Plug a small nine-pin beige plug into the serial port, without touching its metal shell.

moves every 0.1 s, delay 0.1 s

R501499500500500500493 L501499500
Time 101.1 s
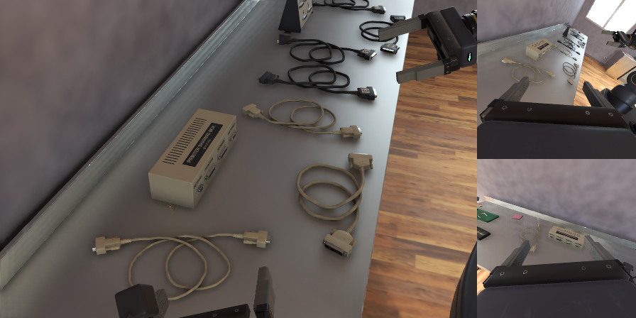C538 R568594445405531500494479598110e650530387 L495610334512534593595467500110e551544270

R499502498500498500500
R496505496500494499486
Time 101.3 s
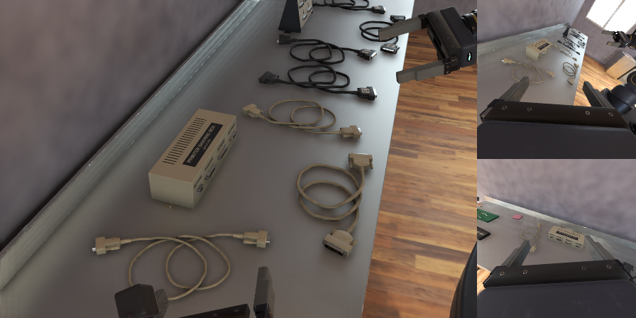C538 R568594445405531500494479598110e650530387 L495610334512534593595467500110e551544270

R491511491500486498500
R485517486501478497486
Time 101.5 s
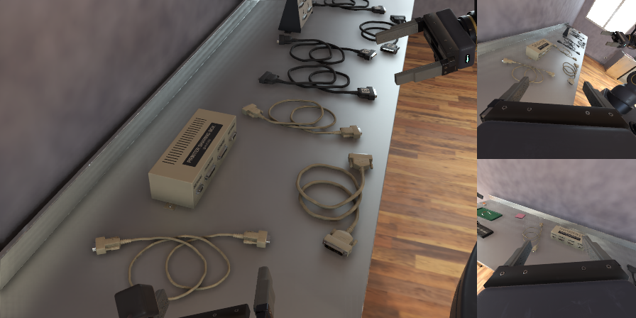C538 R567595444405532495488479597097e650530390 L495610334512534593595467500110e551544270

R479522482503472496500
R475525479506468494493
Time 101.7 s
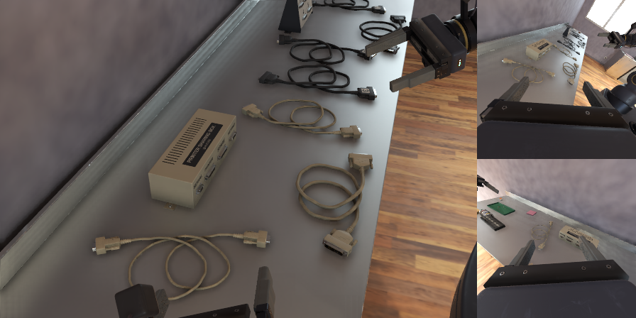C538 R563600441409534478470479593089e647530398 L495610334512534593595467500110e551544270

R474528477509465494500
R475528478512465494493
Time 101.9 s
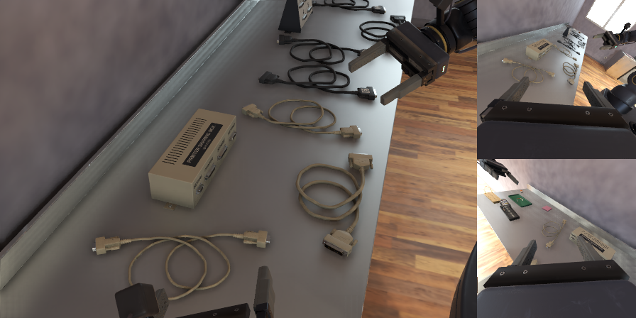C538 R557605437418540459447477582082e642531410 L495610334512534593595467500110e551544270

R476528479514466495500
R476526480516468496493
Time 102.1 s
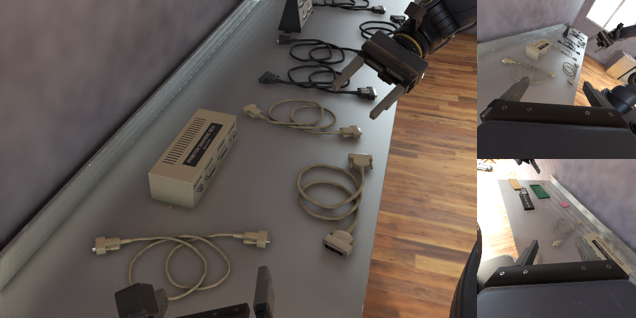C538 R551612432433548443427473563075e635533420 L495610335512534593595467500110e551544270

R476526482518468496500
R475526483520468497493
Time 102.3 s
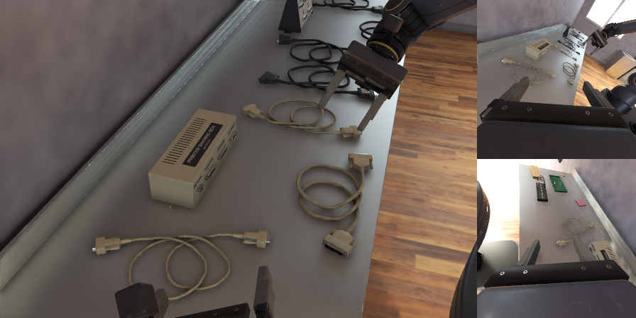C538 R546617428449557435414469540068e628536427 L495610334512534593595467500110e551543270

R475526485520470498500
R475526485521470498495
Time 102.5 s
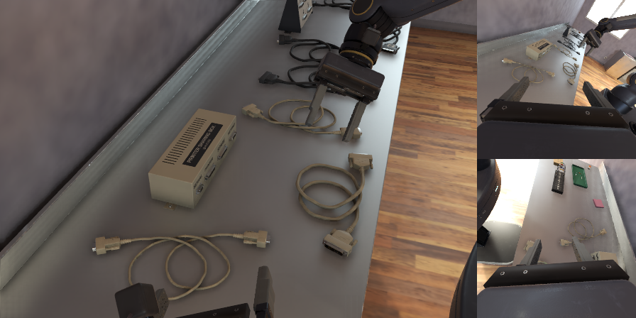C538 R540623425466567434407467514061e620539432 L495610334512534593595467500110e551543270

R475526487522470499500
R475526488522470501500
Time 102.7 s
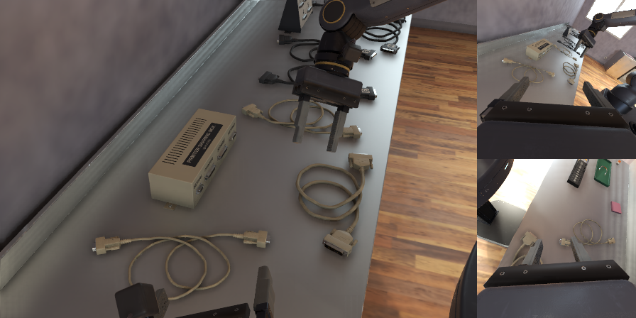C538 R535629422481577440406468488056e612542435 L495610334512534593595467500110e551543270

R474526488521470502500
R474526489521470502500
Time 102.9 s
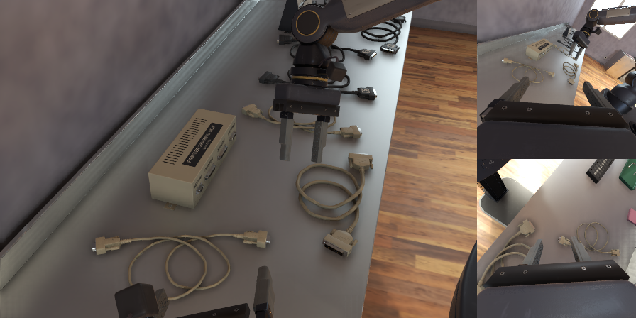C538 R529635420493586450412471463056e602545435 L495610334512534593595467500110e551543270

R474528490520470502500
R475530491519469503500
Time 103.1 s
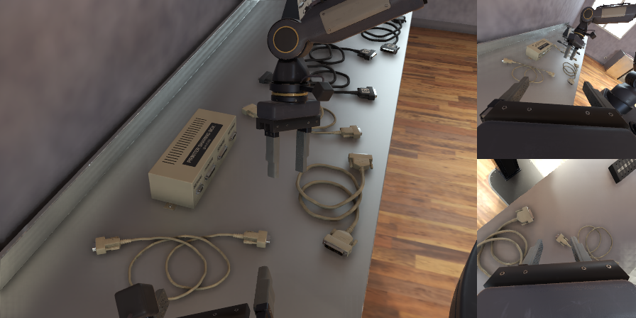C538 R523640417502593463423478440056e593548433 L495610334512534593595467500110e551543270

R477531492517468504500
R480532493515468504500
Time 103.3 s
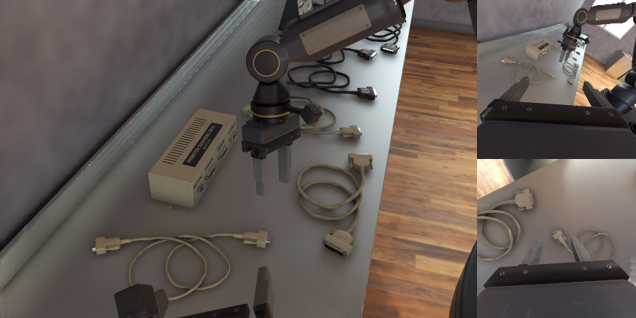C538 R518647415508597476439486422056e584551429 L495610334512534593595467500110e551543270

R484531495512471503500
R491528497509476503500
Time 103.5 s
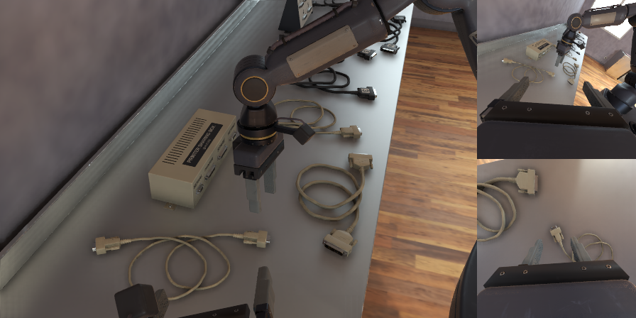C538 R513654414510599489460493409056e577554426 L495610334512534593595467500110e551543270

R496520499506483502500
R500514499503488501500
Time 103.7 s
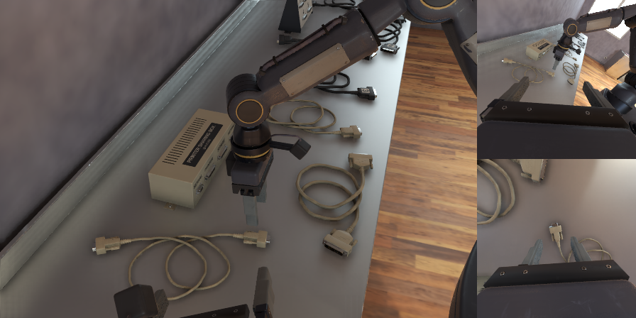C538 R512660414509599496475498403056e572557423 L495610334512534593595467500110e551543270

R501507500501494501500
hold
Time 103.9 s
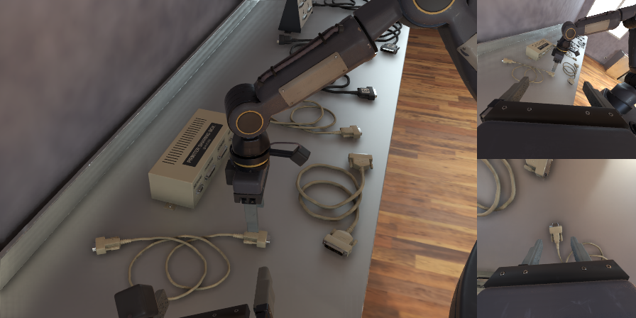C538 R511662413509600498482500402056e571559422 L495610334512534593595467500110e551543270

hold
hold
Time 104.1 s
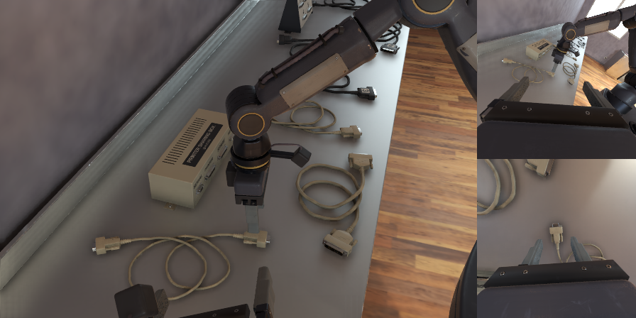C538 R512662413509600498483500401056e570559423 L495610334512534593595467500110e551543270

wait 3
R502499501
hold
hold
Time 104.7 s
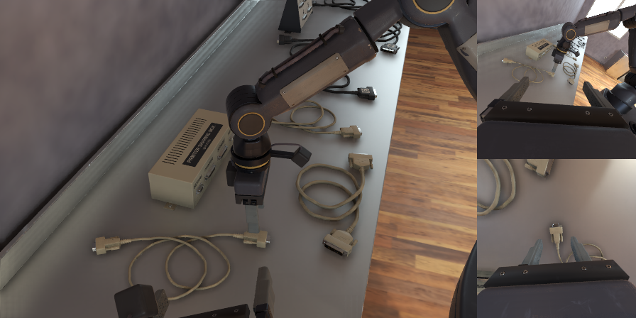C538 R512662414509600498483500401056e571559423 L495610334512534593595467500110e551543270

R501499500
hold
R501502499
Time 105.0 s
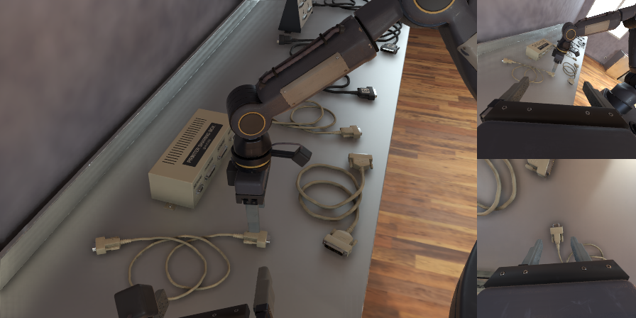C538 R512662414509600498483500401056e571559423 L495610334512534593595467500110e551543270

R501506499
R502512500
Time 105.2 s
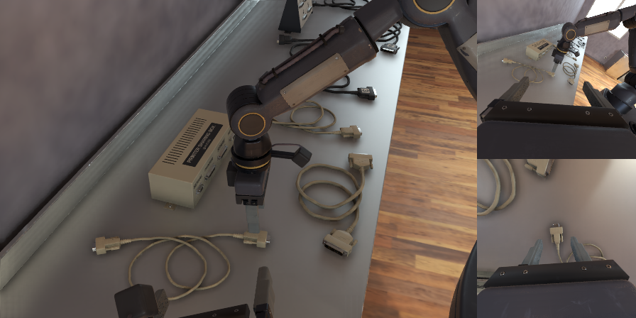C538 R512663413509600498483500402056e571559423 L495610334512534593595467500110e551543270

R502517500
R502520500
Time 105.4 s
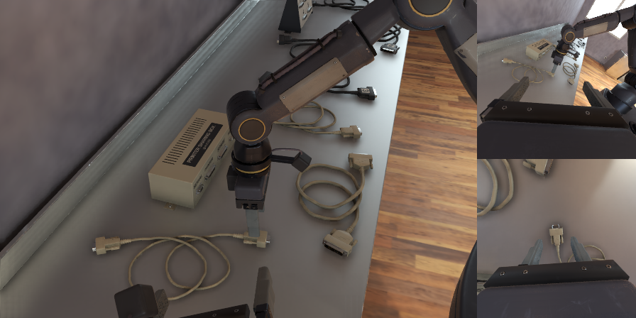C538 R512666414509600498483500402056e570560423 L495610334512534593595467500110e551543270

R502520500
R502518500e493511503
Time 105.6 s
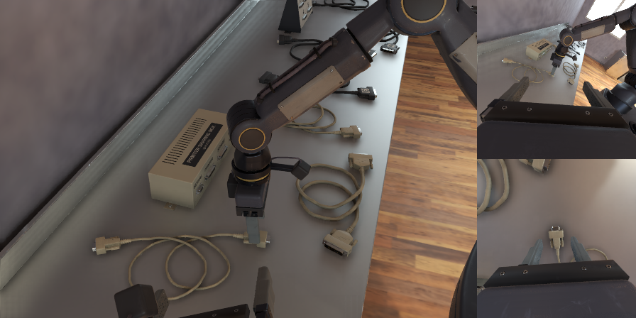C538 R512670413509600498483500402056e568562423 L495610334512534593595467500110e551543270

R502514500501500500460e494510503
R502510500501500500460e495507501
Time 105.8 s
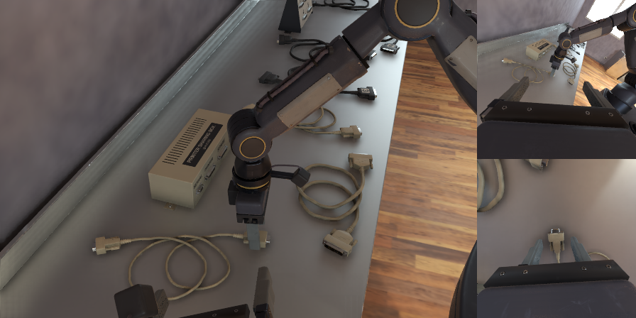C538 R512674413509600498483500401056e567564423 L495610334512534593595467500110e551543270

R501506500500500500460
R501502500
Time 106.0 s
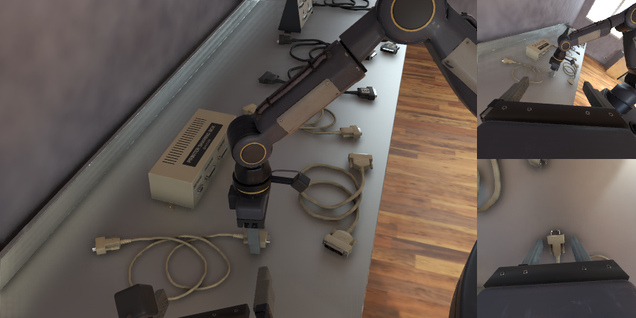C538 R513676413509600499483501401056e566566424 L495610334512534593595467500110e551543270

R501501500500500501460
R501500500500500501465
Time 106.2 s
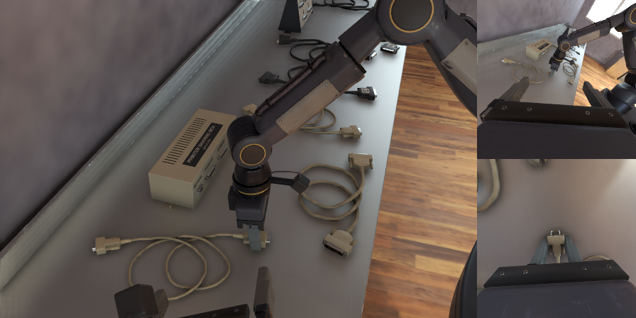C538 R513677413509600499483500402032e565566424 L495610334512534593595467500110e551543270

R501500500500500500500
hold
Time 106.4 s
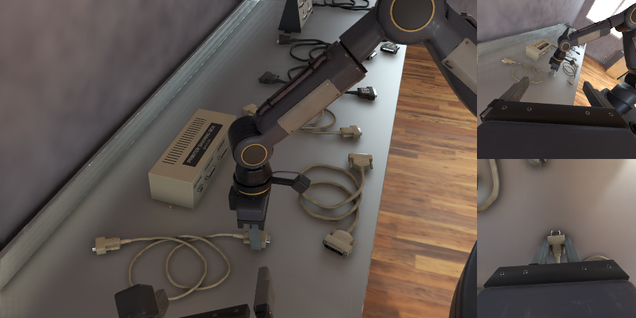C538 R513677413509600499483500402031e565566424 L495610334512534593595467500110e551543270

hold
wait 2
R501494500500499500500
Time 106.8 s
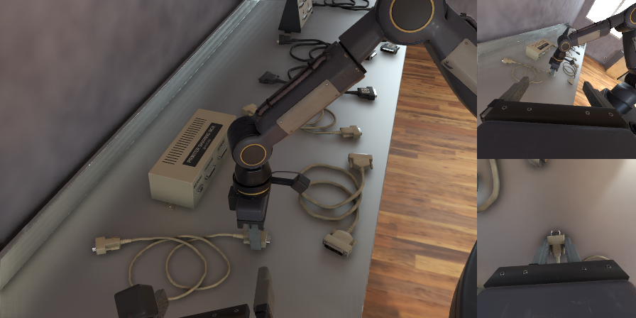C538 R513677413509600499483500402031e565566424 L495610334512534593595467500110e551543270

R501487500500496500500
R500482502500486500500
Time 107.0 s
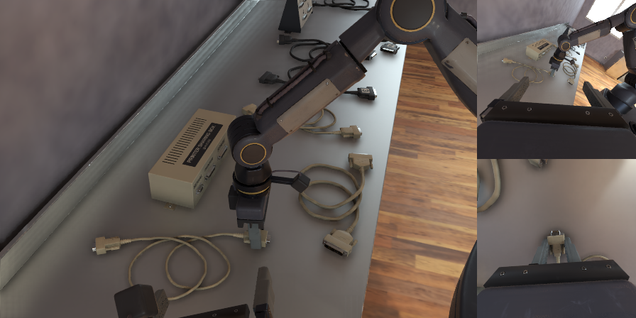C538 R513675413509600499484500401031e566566424 L495610334512534593594467500110e551543270

R500481503500475500500
R500481505500467500500
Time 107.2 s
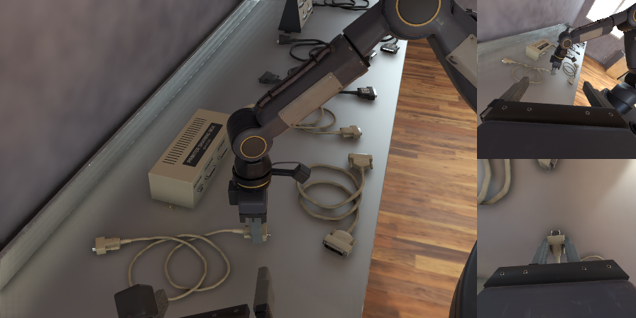C538 R512672414509600500497500400031e567564424 L495610334512534593595467500110e551543270

R499481505500463500500
R498482506500462500500
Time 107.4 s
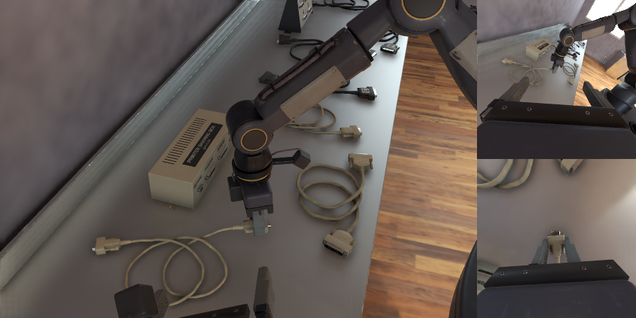C538 R512668415509600502522500403031e569563425 L495610334512534593595467500110e551543270

R498482507500461500500
R496482509499460500500
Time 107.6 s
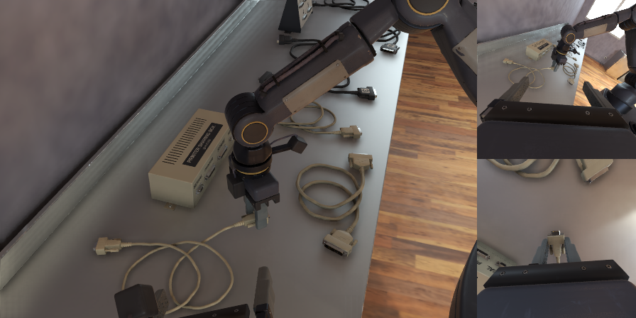C538 R511664416508600505548500412031e570562426 L495610334512534593595467500110e551543270

R495484510500461500500
R494487512500461500500
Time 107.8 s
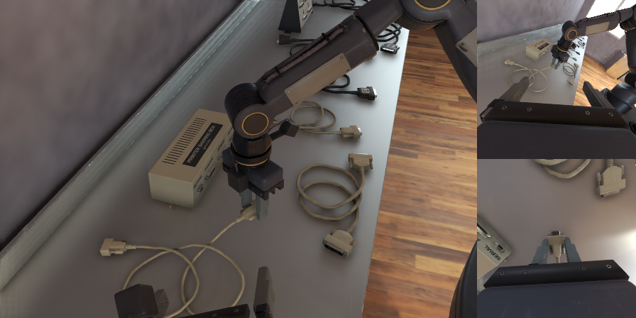C538 R510660418507600506572500430031e572561428 L495610334512534593595467500110e551543270

R493489513500461501500
R493493516500461501500
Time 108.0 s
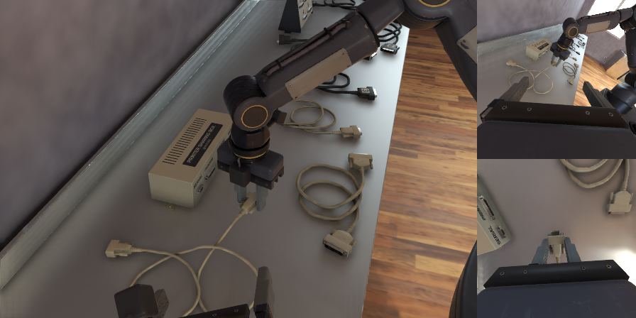C538 R509658420505600508588500453031e573561430 L495610334512534593595467500110e551543270

R493498517500461500500
R493502516500461500500
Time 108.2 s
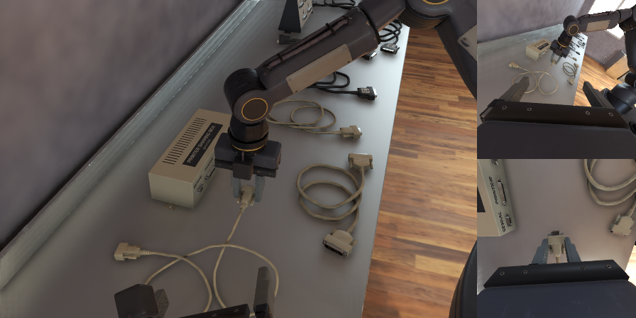C538 R507657424502600509598500479031e575562432 L495610334512534593595467500110e551543270

R493504516500460500500
R493506514500461500500e502515517
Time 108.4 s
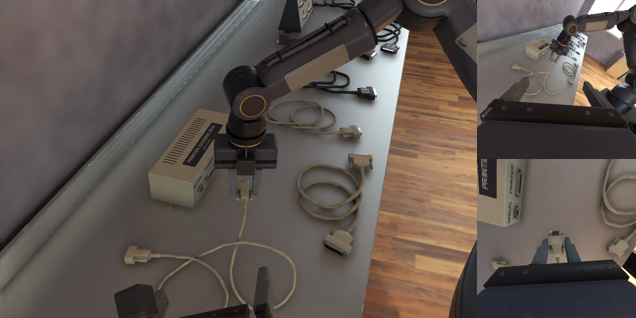C538 R506658427499600509600500508031e575564435 L495610334512534593595467500110e551543270

R493508513500460500500
R494509512500461501500
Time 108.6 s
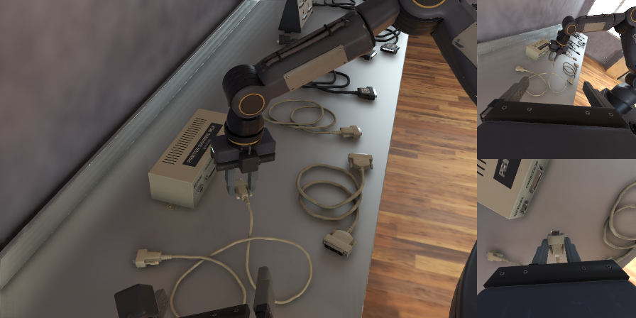C538 R504659430497600508593500536031e575567438 L495610334512534593595467500110e551543270

R494510510500461501500
R494511508500462500500
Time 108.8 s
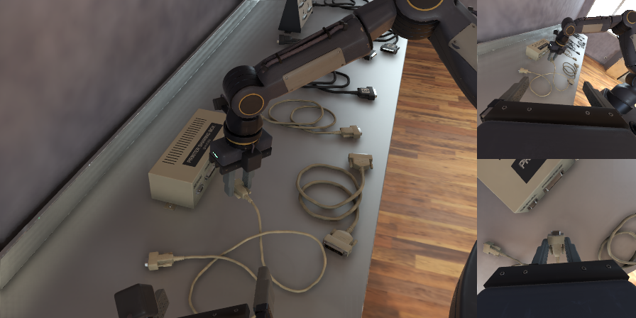C538 R502661433494600507579500561031e576570442 L495610334512534593595467500110e551543270

R495511507500464500500
R495513507500469500500
